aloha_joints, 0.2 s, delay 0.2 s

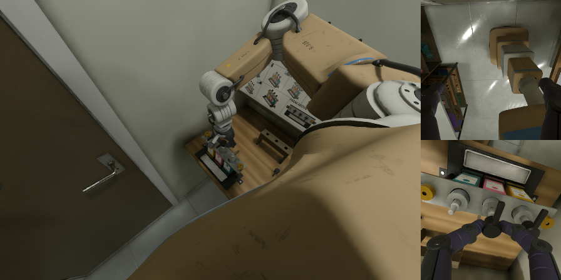R joints 94 38 -124 118 -71 -17 156, 312 -326 1037, 5 -18 -98, 97 23 0, 15, tips 0 -15 145, 0 17 146. L joints 143 20 -121 96 -85 56 -119, 332 230 1363, -18 0 -98, 0 -100 0, 126, tips 0 75 146, 0 -74 147. Torso joints 724. Base. Head -40 55. Camera 71 -47 1583, 44 -37 -82, -64 -77 0
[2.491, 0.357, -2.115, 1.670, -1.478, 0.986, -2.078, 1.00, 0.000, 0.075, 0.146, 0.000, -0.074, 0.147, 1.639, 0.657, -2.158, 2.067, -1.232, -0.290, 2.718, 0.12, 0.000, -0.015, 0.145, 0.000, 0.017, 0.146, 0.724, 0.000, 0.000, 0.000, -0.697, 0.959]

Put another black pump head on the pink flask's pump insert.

[2.491, 0.356, -2.116, 1.667, -1.478, 0.986, -2.080, 1.00, 0.000, 0.075, 0.146, 0.000, -0.074, 0.147, 1.614, 0.651, -2.162, 2.044, -1.217, -0.307, 2.704, 0.00, 0.000, 0.007, 0.135, 0.000, -0.016, 0.128, 0.724, 0.000, 0.000, 0.000, -0.697, 0.959]
